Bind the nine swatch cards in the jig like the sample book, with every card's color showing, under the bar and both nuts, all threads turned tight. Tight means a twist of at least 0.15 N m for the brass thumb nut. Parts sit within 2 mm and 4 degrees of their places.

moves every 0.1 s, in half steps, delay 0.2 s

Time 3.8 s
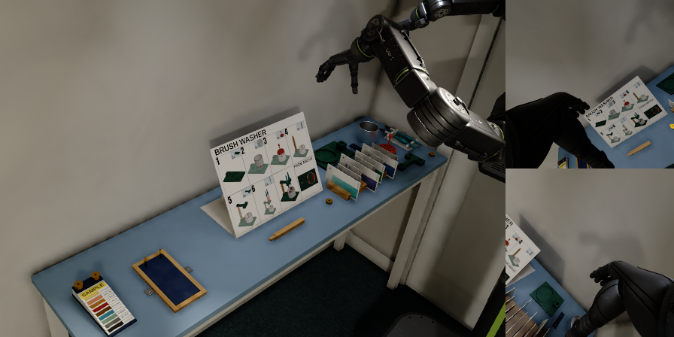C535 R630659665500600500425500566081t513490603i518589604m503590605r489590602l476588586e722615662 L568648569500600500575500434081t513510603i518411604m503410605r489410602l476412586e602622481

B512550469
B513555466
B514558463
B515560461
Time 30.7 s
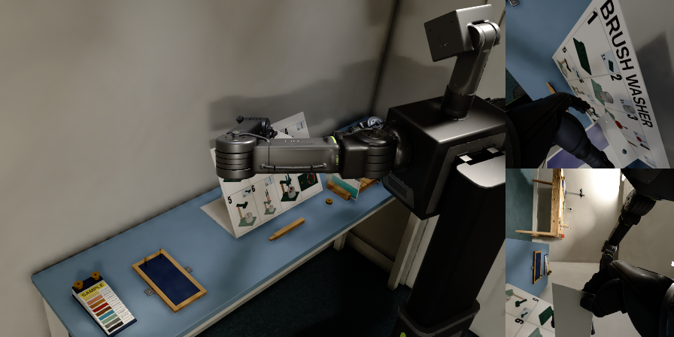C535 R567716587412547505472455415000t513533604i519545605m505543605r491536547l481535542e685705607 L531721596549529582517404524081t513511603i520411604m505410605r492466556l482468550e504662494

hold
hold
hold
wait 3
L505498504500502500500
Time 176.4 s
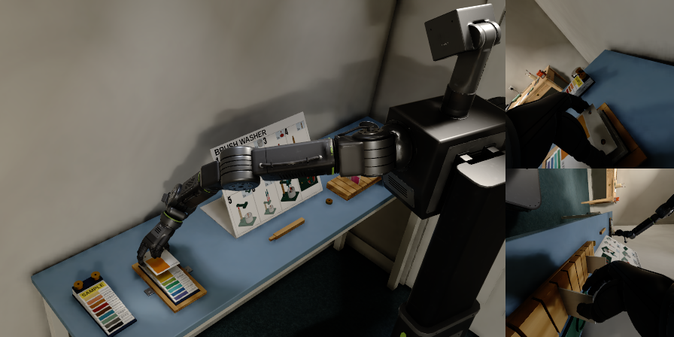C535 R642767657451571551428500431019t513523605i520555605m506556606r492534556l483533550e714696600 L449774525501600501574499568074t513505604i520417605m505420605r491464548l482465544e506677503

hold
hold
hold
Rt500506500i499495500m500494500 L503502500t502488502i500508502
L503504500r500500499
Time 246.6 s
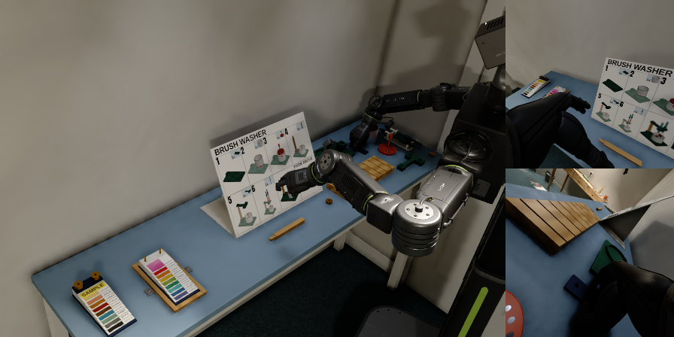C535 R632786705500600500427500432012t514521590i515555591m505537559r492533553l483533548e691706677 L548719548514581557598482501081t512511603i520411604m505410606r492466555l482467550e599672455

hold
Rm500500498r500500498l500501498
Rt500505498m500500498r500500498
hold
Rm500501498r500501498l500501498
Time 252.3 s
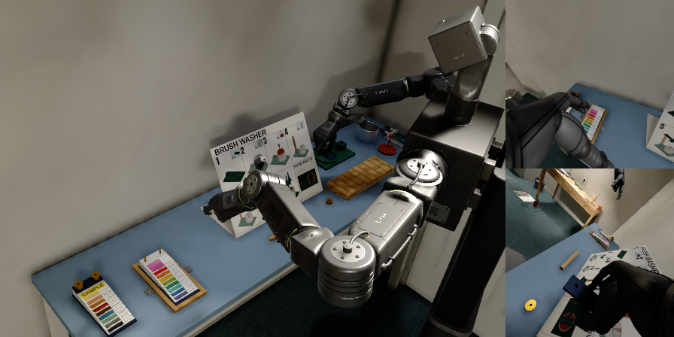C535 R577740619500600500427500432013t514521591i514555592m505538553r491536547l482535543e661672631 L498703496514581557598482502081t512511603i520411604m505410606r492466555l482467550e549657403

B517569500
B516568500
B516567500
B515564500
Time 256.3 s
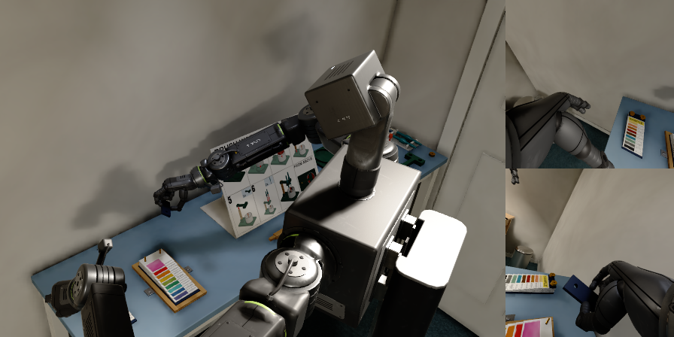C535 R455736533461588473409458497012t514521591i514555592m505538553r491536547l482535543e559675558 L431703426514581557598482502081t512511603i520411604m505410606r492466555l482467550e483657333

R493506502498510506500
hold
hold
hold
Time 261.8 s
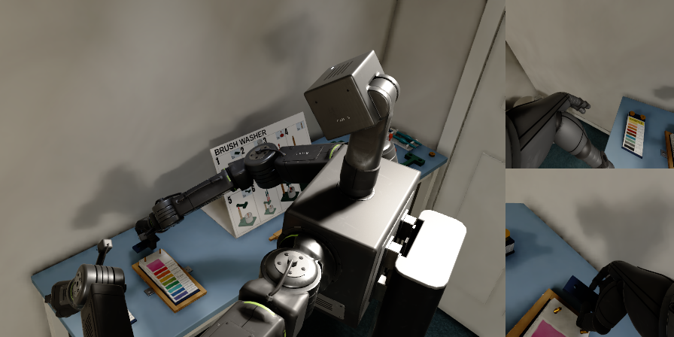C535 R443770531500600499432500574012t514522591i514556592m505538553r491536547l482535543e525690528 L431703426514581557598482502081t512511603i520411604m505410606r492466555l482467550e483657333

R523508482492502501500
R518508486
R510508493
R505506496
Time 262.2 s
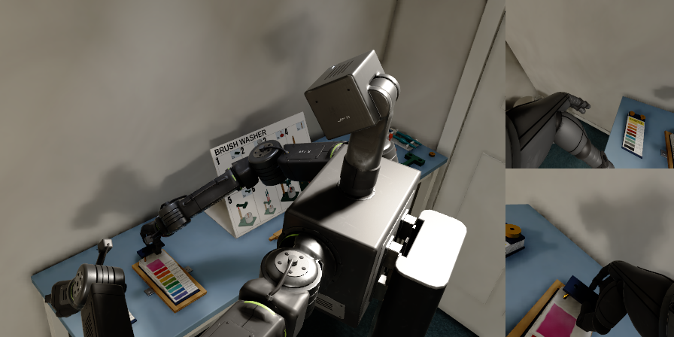C535 R446772528498600495433503574012t514522591i514556592m505538553r491536547l482535543e527690531 L431703426514581557598482502081t512511603i520411604m505410606r492466555l482467550e483657333

R503506500
R504506501
R504506501
hold
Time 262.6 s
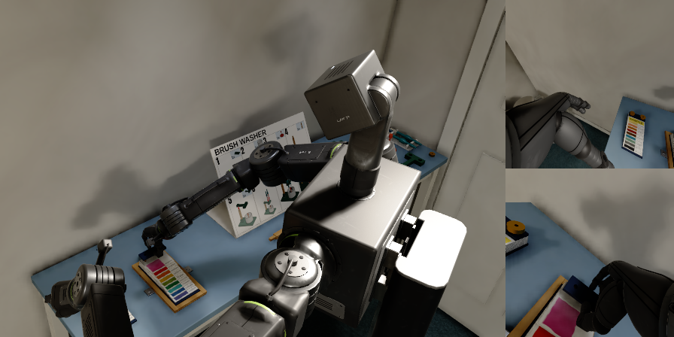C535 R448773527499600493434504575012t514522591i514556592m505538553r491536547l482535543e528691531 L431703426514581557598482502081t512511603i520411604m505410606r492466555l482467550e483657333

R502502501
R502502501
hold
hold
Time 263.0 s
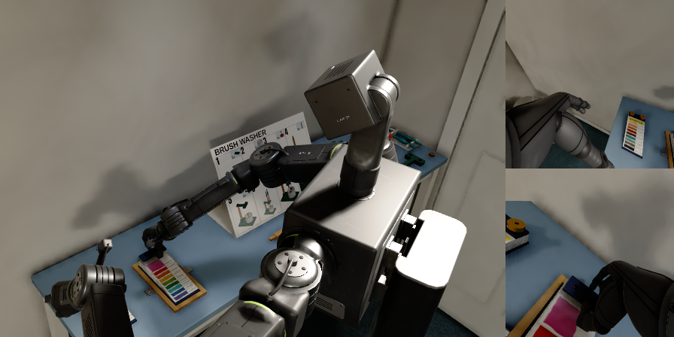C535 R448774527499600493433504575012t514522591i514556592m505538553r491536547l482535543e528691530 L431703426514581557598482502081t512511603i520411604m505410606r492466555l482467550e483657333

hold
Rt501505498
R504502501
R504506501
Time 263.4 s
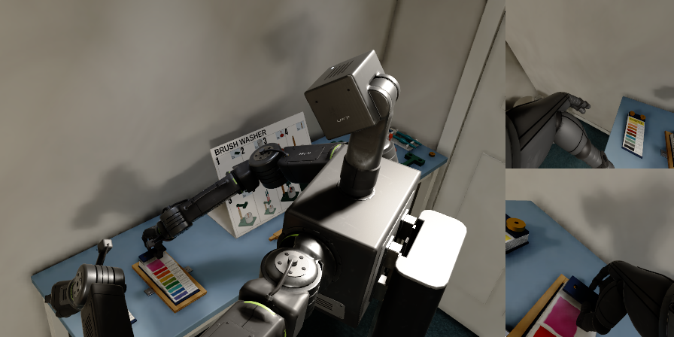C535 R448775527499600493434504575012t514522591i514556592m505538553r491536547l482535543e528691530 L431703426514581557598482502081t512511603i520411604m505410606r492466555l482467550e483657333

R503510502499500502500
R502512501
R502512501
R502512501
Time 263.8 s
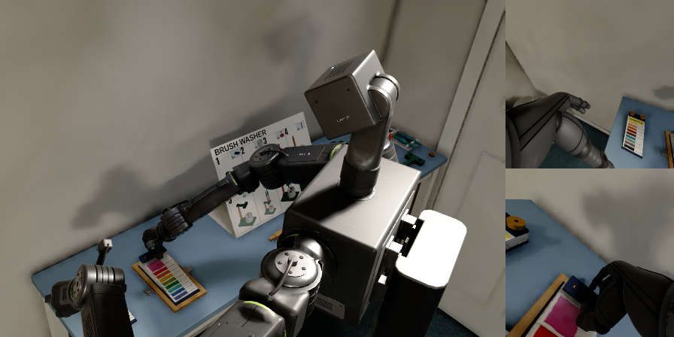C535 R448776527499600493433504575012t514522591i514556592m505538553r491536547l482535543e528692530 L431703426514581557598482502081t512511603i520411604m505410606r492466555l482467550e483657333

R503508500
R503506500
R503508500
hold
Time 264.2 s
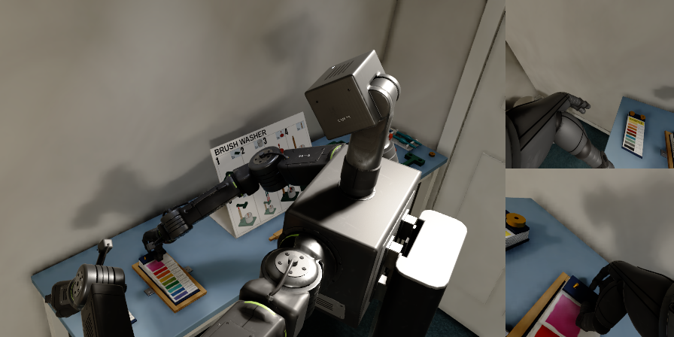C535 R448777527498600493433504574012t514522591i514556592m505538553r491536547l482535543e528693528 L431703426514581557598482502081t512511603i520411604m505410606r492466555l482467550e483657333

hold
hold
R504506505
R504506508
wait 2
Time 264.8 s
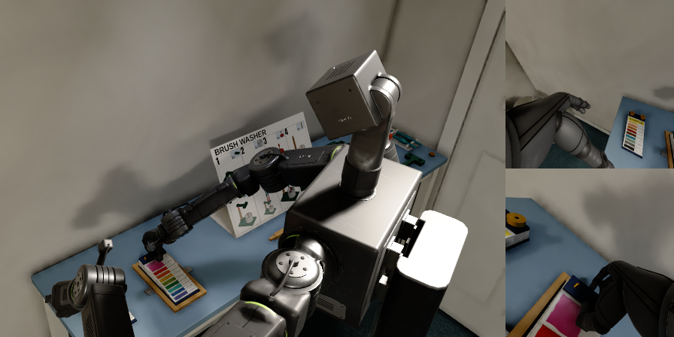C535 R448777527498600493433504574013t514522590i514556592m505538553r491536547l482535543e527693528 L431703426514581557598482502081t512511603i520411604m505410606r492466555l482467550e482657333

R503506500
R502506494
hold
hold
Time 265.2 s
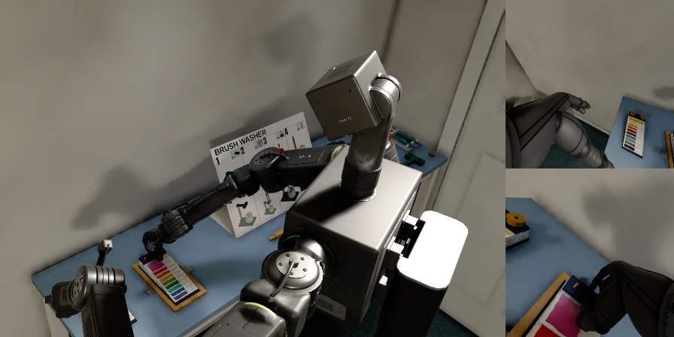C535 R448777527498600493433504574013t515521590i515556591m505538553r491536547l482535543e528693528 L431703425514581557598482502081t512511603i520411604m505410606r492466555l482467550e482657333

R503506500
R503506502
hold
hold
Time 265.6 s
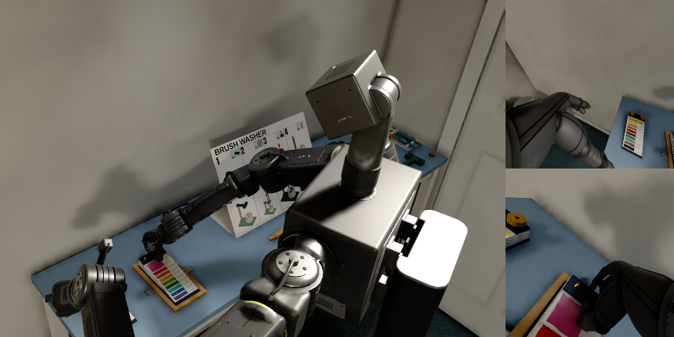C535 R448778527498600493433504575013t514522590i514556591m505538553r491536547l482535543e527693528 L431703426514581557598482502081t512511603i520411604m505410606r492466555l482467550e482657333

hold
R502500501
hold
hold
hold
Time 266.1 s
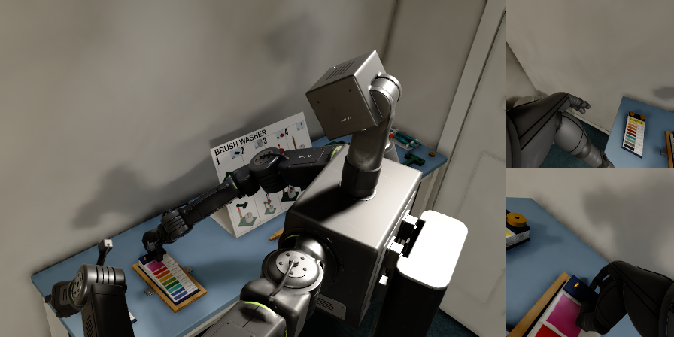C535 R448777527498600493433504574013t514522590i514556591m505538553r491536547l482535543e527693528 L431703426514581557598482502081t512511603i520411604m505410606r492466555l482467550e482657333

R503498500
hold
hold
hold
Rt500504498
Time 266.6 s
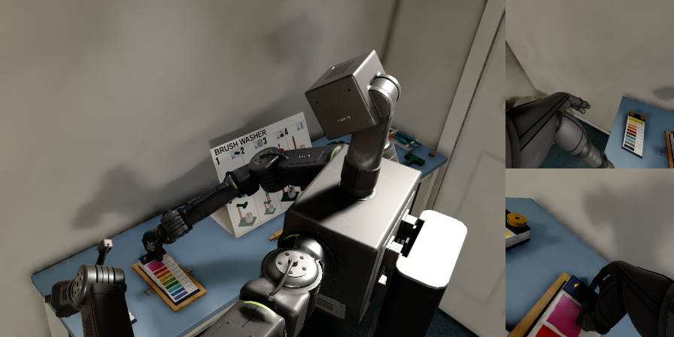C535 R448777527498600493433504574013t514521591i514556592m505538553r491536547l482535543e528693528 L431703426514581557598482502081t512511603i520411604m505410606r492466555l482467550e482657333

Rt500502499i501497499
Rt500499500i500501500
hold
Rt500498500i500502500
Rt499497500i499503500
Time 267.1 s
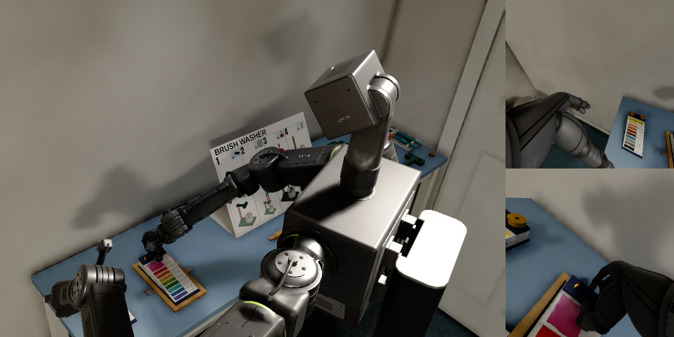C535 R448777527498600493433504575013t514521591i515556592m505538553r491536547l482535543e528693528 L431703426514581557598482502081t512511603i520411604m505410606r492466555l482467550e483657333

Rt499493500i499507500m500499503r500500502l500499503
Rt499495500m500499506r500499503
Rm500498506r500499506l501499505
Rm500500505r500499505
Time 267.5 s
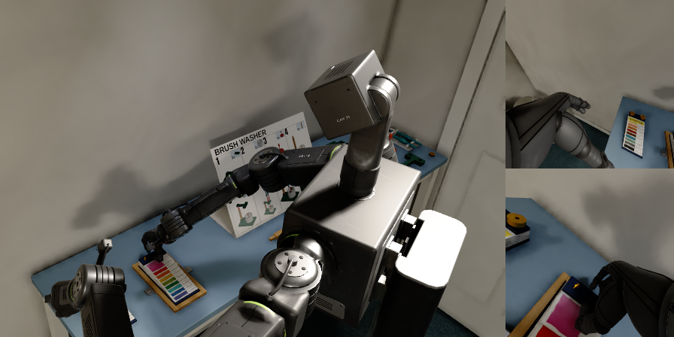C535 R448777527498600493433504575018t514518591i514560592m505537553r491536547l482535543e528693528 L431703426514581557598482502081t512511603i520411604m505410606r492466555l482467550e483657333

Rm500500504l500500502
Rl500500501
Rr500500502l500500501
hold
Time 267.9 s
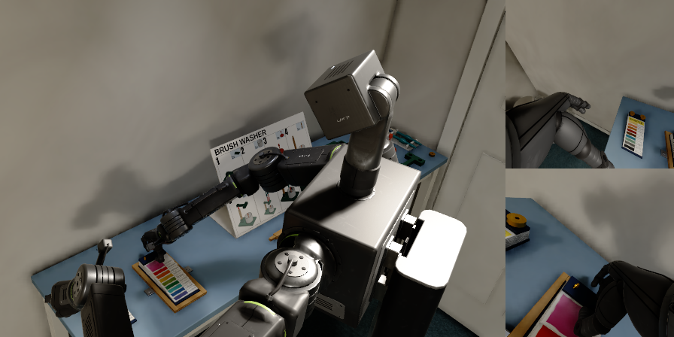C535 R448777527498600493433504575023t513515591i513564592m505536560r491534553l482534548e528693528 L431703426514581557598482502081t512511603i520411604m505410606r492466555l482467550e483657333

Rl500500501
R503502502
R503504502
R503502502
R504492501
R504478501
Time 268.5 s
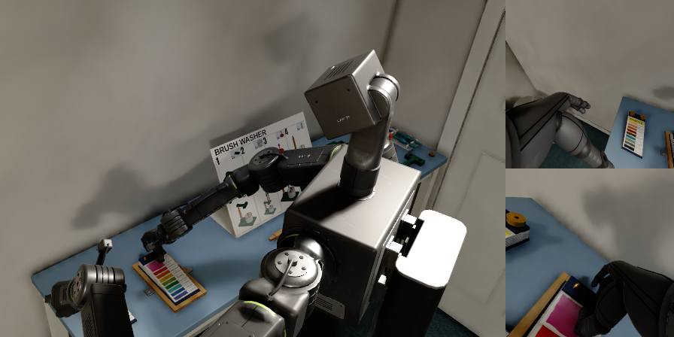C535 R448778527498600493433504575023t513515591i513564592m505536562r491534555l481533549e528694528 L431703426514581557598482502081t512511603i520411604m505410606r492466555l482467550e483657333

R504464501
R503454500
R503450502
R502456501
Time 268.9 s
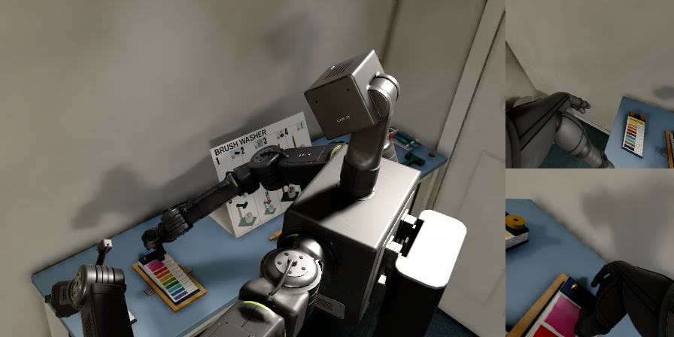C535 R448775527498600493433504575023t513515591i513564592m505536562r491534555l481533549e528692530 L431703426514581557598482502081t512511603i520411604m505410606r492466555l482467550e483657333

R503466502
R503478500
hold
hold
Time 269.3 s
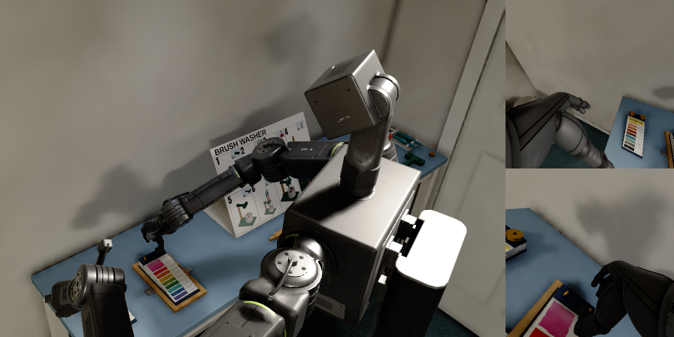C535 R448769527498600493433504575023t513515591i513564592m505536562r491534555l481533549e529689534 L431703426514581557598482502081t512511603i520411604m505410606r492466555l482467550e483657333

hold
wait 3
R504492501500498500500
R508484503
R524478508501490498500
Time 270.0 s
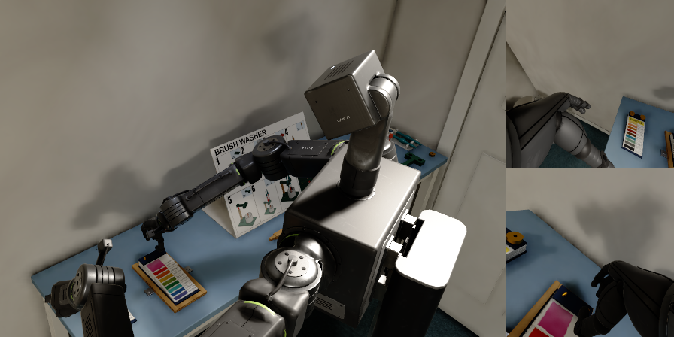C535 R448767527498600493433504575023t513515591i513564592m505536562r491534555l481533549e529688535 L431703426514581557598482502081t512511603i520411604m505410606r492466555l482467550e483657333

R546478515501482498500e534472548
R581488525501470498500
R611500535500460500500
R637514544500450500500
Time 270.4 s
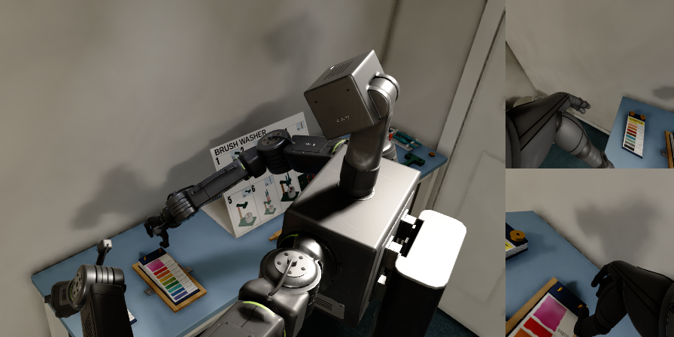C535 R452764528499600494429504570023t513515591i513564592m505536562r491534555l481533549e532686539 L431703426514581557598482502081t512511603i520411604m505410606r492466555l482467550e483657333

R651524548502444501500
R659530548503442500500e634474565
R660532547501442498500e629470551
R659530548501444498500e626466539
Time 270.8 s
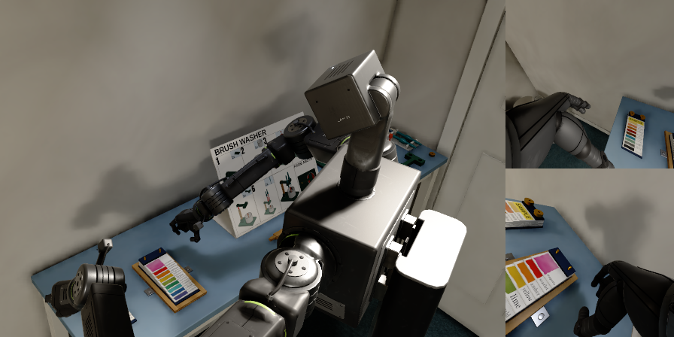C535 R470765535500600495414503551023t513515591i513564592m505536562r491534555l481533549e550682553 L431703426514581557598482502081t512511603i520411604m505410606r492466555l482467550e483657333

R658530553501450498500e621466528
R655524560501466498500
R650518570501486498500
R645508580501512498500
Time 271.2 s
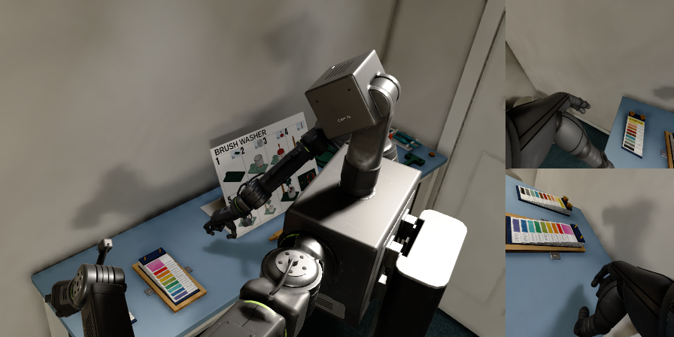C535 R500771545502600497402502518023t513515591i513564592m505536562r491534555l481533549e572677560 L431703426514581557598482502081t512511603i520411604m505410606r492466555l482467550e483657333

R637500590500534500500
R634496598502550501500
R632492604503560500500
R631490605503564500500
